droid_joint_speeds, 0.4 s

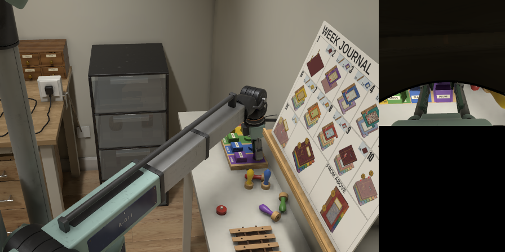R joints -60 93 181 183 -7 -86 45, 495 727 894, 17 5 -98, 27 -96 0, 30. Torso joints 588. Base. Camera 402 -551 1788, -10 84 -53, 99 14 3

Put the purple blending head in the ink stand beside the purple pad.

[0.00, -0.01, 0.000, 0.000, 0.00, 0.01, 0.00, 0.78, 0.000, 0.000, 0.000, 0.000]
